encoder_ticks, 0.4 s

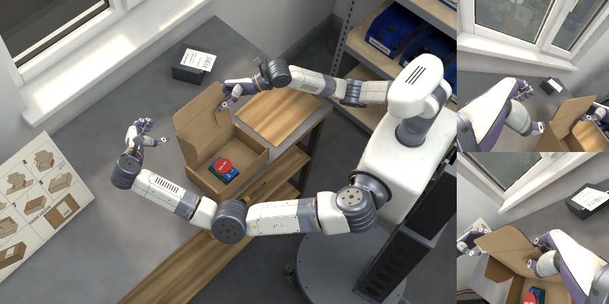R joints 39 13 -36 99 40 -57 89, 612 74 987, 4 95 -32, 95 -14 -29, 2, tips 16 40 123, 24 57 125, 3 57 124, -12 58 122, -28 57 110. L joints 65 33 -20 43 95 -85 4, 697 281 1035, -24 -83 -50, -97 25 5, 63, tips 15 -8 124, 21 -86 125, 4 -86 125, -13 -87 121, -28 -89 109. Torso joints 659. Base. Camera 8 929 2538, 27 -41 -87, -82 -57 1
2491,2193,1642,3178,2505,1398,3062,2,16,40,123,24,57,125,3,57,124,-12,58,122,-28,57,110,2786,2420,1820,2542,3130,1085,2089,63,15,-8,124,21,-86,125,4,-86,125,-13,-87,121,-28,-89,109,659,0,0,2048

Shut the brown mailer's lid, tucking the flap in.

2491,2192,1641,3176,2505,1396,3063,0,19,72,105,19,36,115,4,47,119,-12,54,121,-28,55,109,2828,2405,1747,2625,3048,1208,2095,64,15,-7,124,21,-86,125,4,-87,125,-13,-87,121,-28,-89,109,659,0,0,2048
